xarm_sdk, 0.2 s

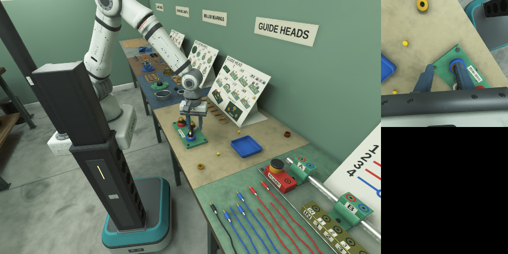R -125 -445 133, 0 0 -100, 29 96 0, 40. Base. Camera -805 -400 637, 80 -3 -59, -8 -99 -6
arm.set_servo_cartesian([-124.5, -444.8, 133.3, 179.9, -0.1, 163.4])
arm.set_gripper_position(310)
base.move(0.0, 0.0, 0.0)

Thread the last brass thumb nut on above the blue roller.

arm.set_servo_cartesian([-173.4, -447.3, 132.1, 179.9, 0.0, 173.4])
